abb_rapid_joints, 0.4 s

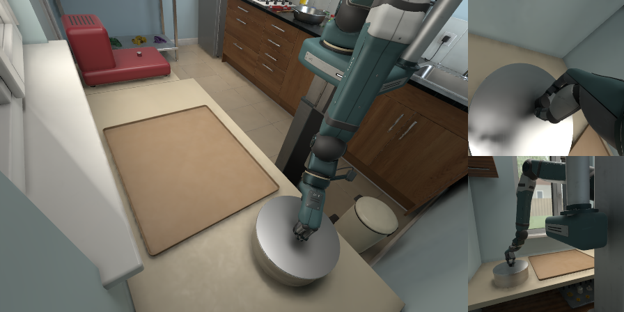R joints -40 60 108 -25 1, 467 356 104, 0 1 -100, 78 63 1, 14, tips 15 26 124, 15 64 125, 7 45 63. Torso joints 827. Base. Camera 815 434 626, -46 -53 -71, -83 54 14
MoveAbsJ [-39.6,59.7,107.7,-24.7,0.6], vmax, fine, tool0;
g_MoveTo 13.7;
Set_thumb [14.8,25.8,123.8];
Set_index [15.1,64.3,124.9];
Set_middle [6.8,44.8,62.8];
Set_torso [827.0];
Set_base [0.0,0.0,0.0];

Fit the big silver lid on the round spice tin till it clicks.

MoveAbsJ [-39.6,59.2,108.2,-24.9,0.5], vmax, fine, tool0;
g_MoveTo 14.8;
Set_thumb [14.9,24.1,124.0];
Set_index [14.9,67.0,125.2];
Set_middle [6.8,44.3,63.0];
